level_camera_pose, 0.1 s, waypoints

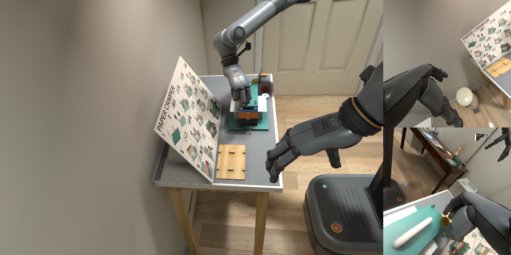R 99 662 813, 0 100 -1, 27 -1 -96, 30, tips 17 23 123, 26 70 124, 6 70 125, -13 40 67. L 160 451 336, 0 100 0, 100 0 -9, 96, tips 17 13 122, 29 -106 123, 6 -107 125, -18 -107 121. Base. Camera 1609, -9 69 72, 99 14 0
R525666453500600499527499404030t500500500i500500500m500500500r500500500 L540613334500600500600500491096t500500500i500500500m500500500r500500500 B500500500

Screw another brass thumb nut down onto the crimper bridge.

R524666453500600500528500404030 L540612334500600500599500490096
